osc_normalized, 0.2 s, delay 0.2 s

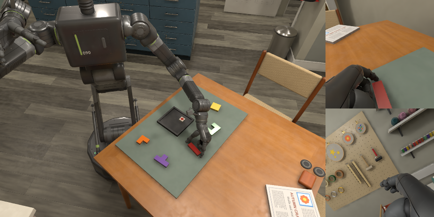R 442 -133 1395, 71 64 -28, 70 -69 18, 96, tips 15 -12 123, 21 106 124, 4 106 125, -13 107 122, -28 104 102. L 468 424 761, 23 -48 -85, -90 -44 0, 65, tips 16 8 124, 15 -100 125, 6 -44 74, -10 -40 66, -21 -39 60. Base. Camera 1045 156 1751, -66 12 -74, 18 98 0

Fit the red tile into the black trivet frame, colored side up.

[0.000, 0.000, 0.000, 0.000, 0.000, 0.000, -1.00, 0.000, 0.000, 0.000, 0.000, 0.000, 0.000, 0.000, 0.000, 0.000, 0.000, 0.000, 0.000, 0.000, 0.000, 0.000, 0.000, 0.002, 0.020, 0.001, 0.016, 0.013, -0.22, -0.001, -0.030, 0.007, 0.000, 0.041, 0.006, 0.000, 0.000, 0.000, 0.000, 0.000, 0.000, 0.000, 0.000, 0.000, 0.000, 0.000, 0.000]
